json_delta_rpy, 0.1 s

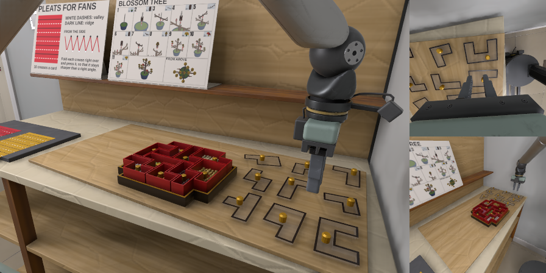R 472 -329 111, 1 0 -100, -100 9 -1, 24. Base. Camera -3 -321 346, 86 38 -33, 41 -91 1

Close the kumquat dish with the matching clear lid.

{"base": {"forward": -0.7, "left": -2.7, "turn_left": 0.0}}
